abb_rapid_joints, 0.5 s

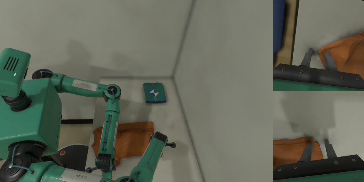R joints 95 27 -121 81 -78 60 -126, 662 -164 14, 0 6 -100, -9 -99 -5, 36. L joints 82 -16 -106 89 82 -80 -78, 367 -216 14, 2 5 -100, 9 99 6, 36. Torso joints 608. Base. Camera 428 -515 1018, 18 66 -73, 97 -22 4
T_ROB_R: MoveAbsJ [95.4,27.0,-121.2,81.4,-77.7,60.1,-125.5], vmax, fine, tool0;
T_ROB_R: g_MoveTo 36.2;
T_ROB_L: MoveAbsJ [82.3,-15.7,-105.5,89.4,82.1,-79.9,-78.1], vmax, fine, tool0;
T_ROB_L: g_MoveTo 35.9;
Set_torso [608.0];
Set_base [0.0,0.0,0.0];

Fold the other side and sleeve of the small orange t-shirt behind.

T_ROB_R: MoveAbsJ [95.3,26.3,-121.3,81.2,-78.1,60.1,-125.2], vmax, fine, tool0;
T_ROB_R: g_MoveTo 0.2;
T_ROB_L: MoveAbsJ [82.3,-15.0,-105.6,90.3,82.0,-79.8,-78.0], vmax, fine, tool0;
T_ROB_L: g_MoveTo 0.0;
Set_base [0.1,0.2,0.0];
